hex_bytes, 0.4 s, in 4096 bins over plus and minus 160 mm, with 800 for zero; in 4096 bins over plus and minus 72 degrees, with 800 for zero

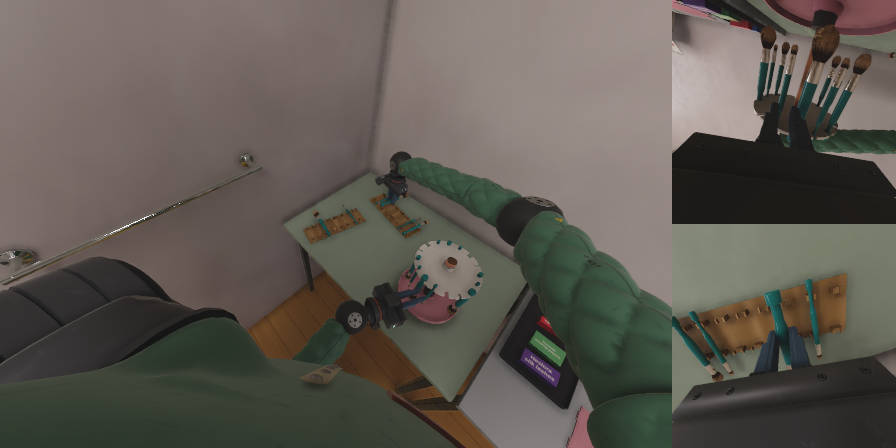R 262 744 767, 0 100 0, -48 0 88, 16. L 239 639 259, 95 4 30, -30 0 95, 15. Base. Camera 1564, 0 77 64, 100 0 0

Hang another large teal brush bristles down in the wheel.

8013255AF7F08AB8C5E3C82ABA6707884A96836D5C8027FE800
